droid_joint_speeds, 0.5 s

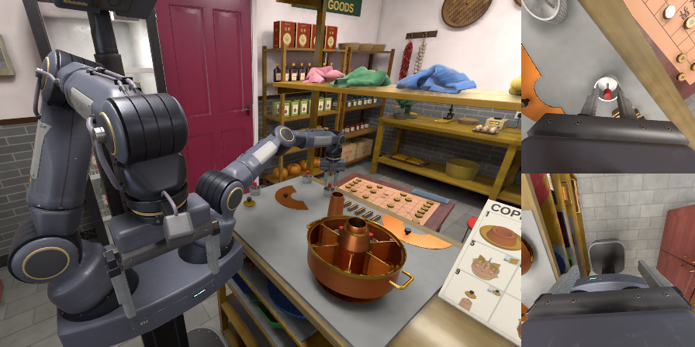R joints 91 -42 99 92 22 84 6, 374 -39 1173, 0 0 -100, 0 -100 0, 110. L joints 109 58 53 28 -45 83 46, -11 829 928, 0 0 -100, 74 67 0, 34. Torso joints 563. Base. Camera 664 -105 1458, -73 56 -40, 61 79 -1

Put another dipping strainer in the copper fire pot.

[0.00, 0.00, 0.00, 0.00, 0.00, 0.00, 0.00, 0.00, -0.01, 0.01, -0.01, -0.01, 0.00, -0.01, 0.00, 0.94, 0.000, 0.000, 0.000, 0.000]
